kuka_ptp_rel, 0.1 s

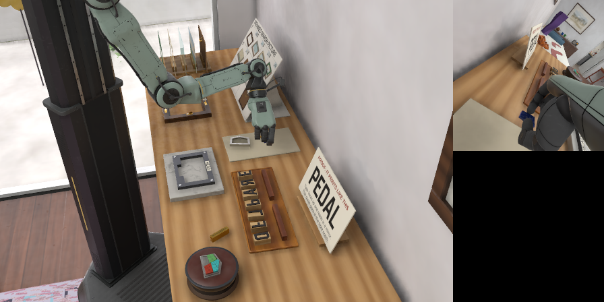R joints -69 17 76 -36 -104 106, 375 394 908, 0 1 -100, 74 -67 -1, 4, tips 23 39 129, 24 70 131, 8 54 76, -14 51 67. Torso joints 825. Base. Camera 1246 -785 1979, -54 59 -60, 76 65 -4

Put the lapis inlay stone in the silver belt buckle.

PTP_REL {A1 1.63, A2 -3.41, A3 5.34, A4 -0.75, A5 1.71, A6 -5.05}
GRIP(0.0)
